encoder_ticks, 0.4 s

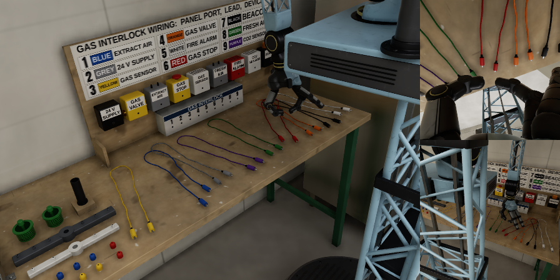R joints 17 61 -4 127 -10 -2 114, 434 -155 115, -12 -1 -99, -52 -85 8, 20, tips 0 -23 158, 30 124 157, 0 20 160, -30 124 157. Torso joints 830. Base. Camera -261 834 757, 65 -55 -53, -69 -72 -9
2238,2746,2006,3493,1929,2027,3342,20,0,-23,158,30,124,157,0,20,160,-30,124,157,830,0,0,2048

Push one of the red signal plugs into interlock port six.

2222,2775,1997,3474,1925,2011,3327,19,0,-22,158,30,125,157,0,20,160,-30,125,157,830,0,0,2048
